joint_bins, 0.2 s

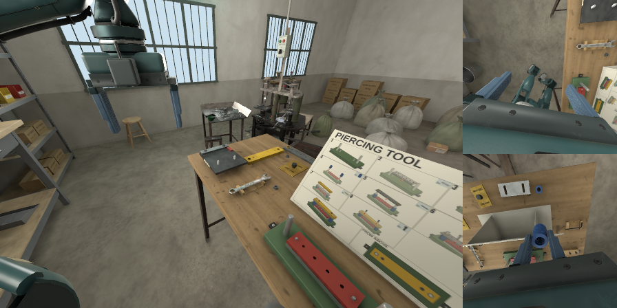R joints 132 63 -109 70 -78 114 47, 446 -483 318, 0 1 -100, -64 -77 -1, 30. L joints 148 51 -113 101 -52 106 -104, 369 257 361, 1 0 -100, 46 -89 0, 110. Torso joints 373. Base. Camera 117 21 473, 83 20 -53, 23 -97 0

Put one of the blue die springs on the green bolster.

134 114 121 146 148 120 118 0 128 128 128 128 128 128 128 255 129 128 128 128
